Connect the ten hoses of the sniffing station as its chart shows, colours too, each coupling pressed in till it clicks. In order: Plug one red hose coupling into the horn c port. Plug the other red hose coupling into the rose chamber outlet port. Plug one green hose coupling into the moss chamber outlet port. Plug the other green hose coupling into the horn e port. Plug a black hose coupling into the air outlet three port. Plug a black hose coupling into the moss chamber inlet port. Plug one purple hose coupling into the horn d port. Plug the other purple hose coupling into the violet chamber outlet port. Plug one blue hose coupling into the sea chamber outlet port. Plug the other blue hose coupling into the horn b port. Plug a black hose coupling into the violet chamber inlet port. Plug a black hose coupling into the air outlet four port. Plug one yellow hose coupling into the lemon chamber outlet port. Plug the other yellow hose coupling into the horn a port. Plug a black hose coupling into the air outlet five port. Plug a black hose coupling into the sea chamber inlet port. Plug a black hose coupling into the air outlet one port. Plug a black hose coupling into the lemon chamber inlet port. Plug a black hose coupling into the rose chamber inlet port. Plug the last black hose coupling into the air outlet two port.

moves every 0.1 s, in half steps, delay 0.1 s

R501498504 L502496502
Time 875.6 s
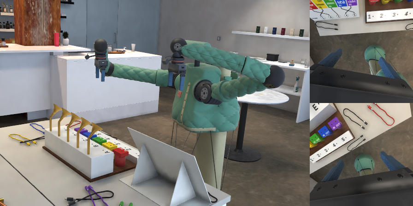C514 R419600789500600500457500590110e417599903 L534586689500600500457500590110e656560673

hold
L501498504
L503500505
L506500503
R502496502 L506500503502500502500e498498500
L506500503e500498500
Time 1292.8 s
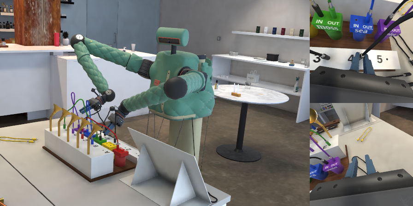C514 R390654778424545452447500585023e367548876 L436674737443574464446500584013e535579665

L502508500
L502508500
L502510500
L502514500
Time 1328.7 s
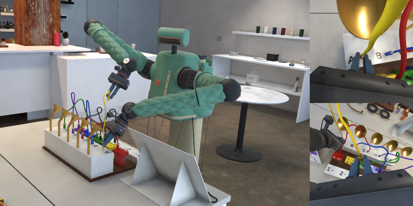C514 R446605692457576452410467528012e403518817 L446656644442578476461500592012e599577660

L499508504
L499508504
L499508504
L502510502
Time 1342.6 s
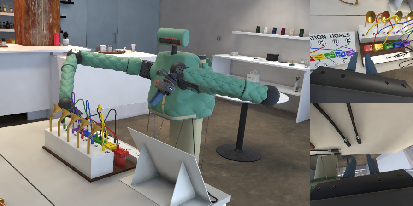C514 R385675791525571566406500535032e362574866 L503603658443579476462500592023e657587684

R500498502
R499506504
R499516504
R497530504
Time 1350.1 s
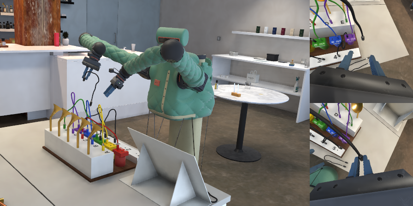C514 R395599780465586463407465508012e373546919 L431621769439577481470500595050e528536680

hold
hold
hold
hold
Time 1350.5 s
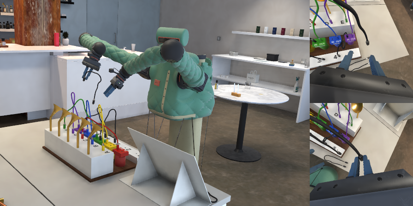C514 R395599780465586463407465508012e373547919 L431621769439577481470500595050e528536680

hold
hold
hold
hold
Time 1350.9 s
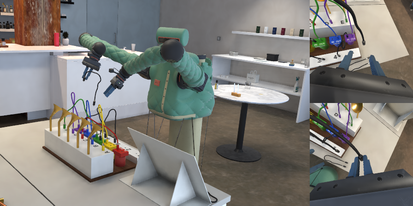C514 R395599780465586463407465508012e373547919 L431621769439577481470500595050e528536680

hold
hold
hold
hold
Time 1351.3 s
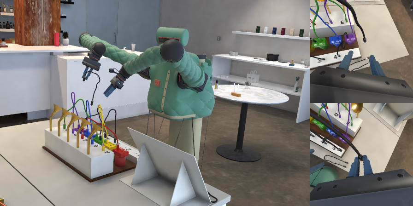C514 R395599780465586463407465508012e373547919 L431621769439577481470500595050e528536680

hold
hold
hold
hold
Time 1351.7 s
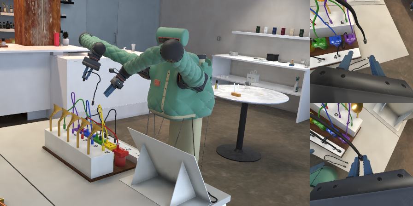C514 R395599780465586463407465508012e373547919 L431621769439577481470500595050e528536680

hold
L500502500502500502500
L494508499505500505500
L488516500509500511500
L480522499512498516500
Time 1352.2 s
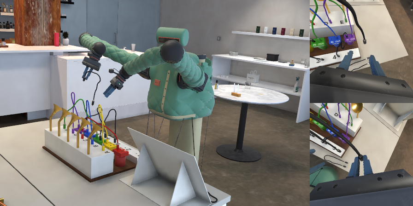C514 R395599780465586463407465508012e373547919 L430622769438576482470498595050e528537679

L472530498517498521500
L464534497519498525500
L462534497517498523500
L460528494514498518500
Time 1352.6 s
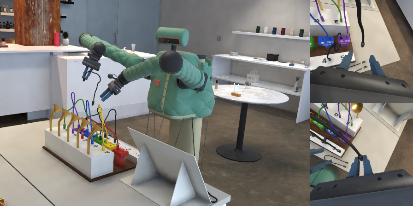C514 R395599780465586463407465508012e373547919 L424628768428569489470484594050e527552674

L461520492510498514500e491554489
L465512491505500509500
L471506492
L477502493502500502500
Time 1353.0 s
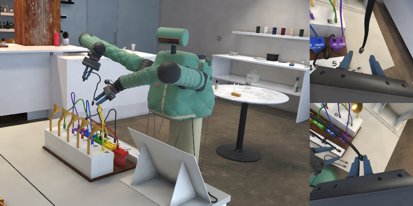C514 R395599780465586463407465508012e373547920 L415633767422562493471474592050e526562671

L485500494
L493498495
L496498497
hold
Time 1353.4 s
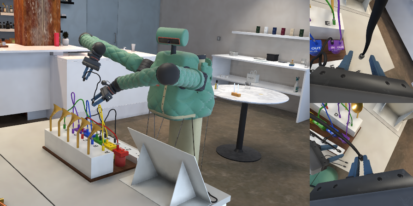C514 R395599780465586463407465508012e373547919 L411634765421561493471473592050e525564671

hold
hold
hold
hold
hold
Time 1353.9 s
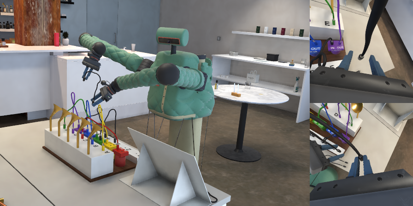C514 R395599780465586463407465508012e373547919 L411634765421561493471473592050e524564672

L504496501500500500460
L504496501500500500460
L504498501500500500460
L502498500500500500467
hold
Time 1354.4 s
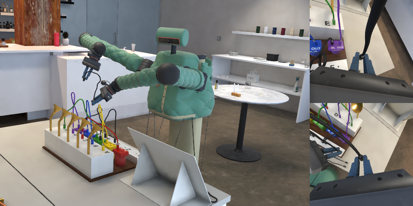C514 R395599780465586463407465508012e373547919 L411634765422562493471473592013e524564672

hold
hold
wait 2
R504500499498502500500 L505488497
R505504495496502499500 L507478493498500500500
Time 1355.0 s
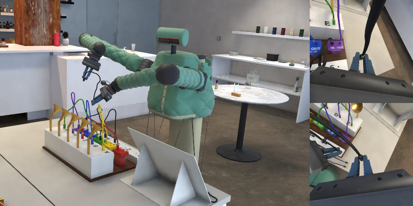C514 R395599780465586463407465508012e373547919 L411634765422562493471473592013e524564672

R503510490494502497500 L510462485496500497500
R504516488494502497500 L513450480497498495500
R502524484492502497500 L514428470495498493500e538434503
R503528478489504494500 L517416464493498493500e548422505
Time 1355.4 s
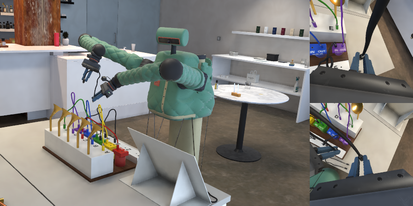C514 R395602778466585460406467511012e372548919 L412626762423563491470476592013e528558671

R501530476487504494500 L520412460493498493500e553424507
R501532476487504494500 L522418455493498491500
R503532476489504494500 L526430447495498491500
R501534476489504494500 L527444437495496493500
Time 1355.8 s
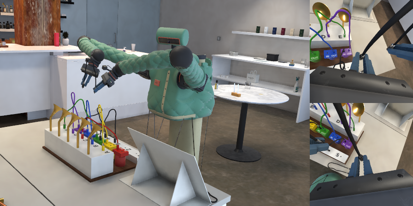C514 R395609774468583454405472516012e370553917 L416609753427567487468482593013e540542673

R503534476489504494500 L530468431493496493500
R501534476487504492500 L530486427493498491500e558494488
R501532478487504492500 L532514430493498491500e549510485
R501534478487504492500 L532534432493498493500e541522483
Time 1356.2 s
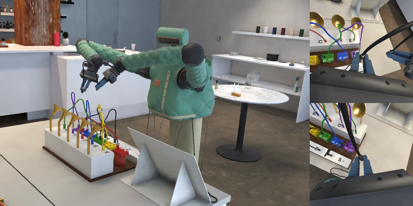C514 R395617768471580448405479521012e368558915 L421604739431570483465488593013e553538671

R503532478489504494500 L528556441495498493500e525534483
R501532476489504494500 L523568449495498493500
R501532476489504492500 L520580456493498491500
R501534476487502492500 L518592458493498491500
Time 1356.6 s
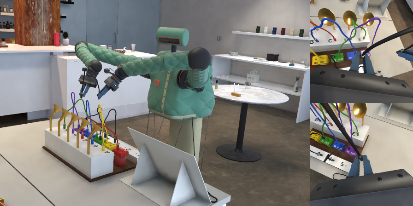C514 R394624764473577443404485525012e366563913 L426617727435573479464494593013e561542668

R501532478489502492500e491526481 L511588463495498493500e486546488
R501530478489504492500e493524481 L502582468497498495500e479542489
R503530478489504492500e491528479 L492580473497498495500
R503532478489504492500e491530479 L483580475
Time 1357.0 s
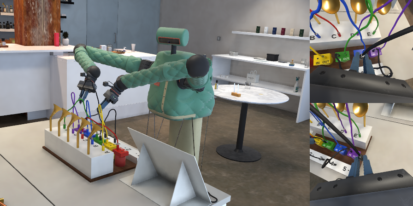C514 R394631759476574437404493528012e365568910 L427635720439575476462499593013e560551665

R501528482491502493500e492530485 L474572480
R502520486493502495500e494524485 L472566486500500500500
R503512490494502497500 L471558488
R503506494496500497500 L477554491
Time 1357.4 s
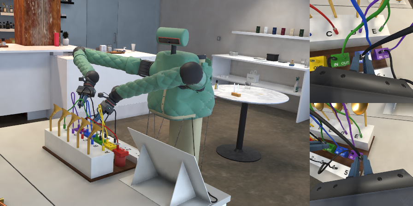C514 R394637755478571434405499530012e364573908 L422650716440576475462500593013e552560664

L483544492
R502498498498500500500 L489534494
L494522497
R504496501 L498512498
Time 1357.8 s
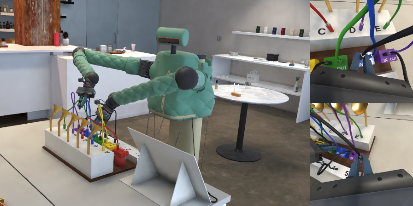C514 R394638754479571432405500530012e363575908 L418659714440576475462500592013e547567663

L500504498
hold
hold
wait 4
L502498500
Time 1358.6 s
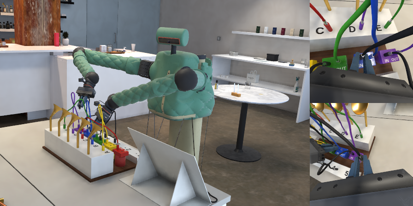C514 R394638755479570432405500530012e363575908 L417661714440576475462500592013e547568663

L502502500
L502506500500500502500
L502508500
L502506500
L502506500
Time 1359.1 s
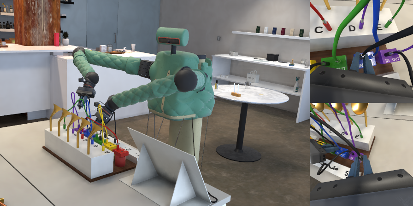C514 R394638755479570432405500530012e363575908 L417662714440576475462500592013e546569663

L502508500
L504508501
L504508501
L502510498
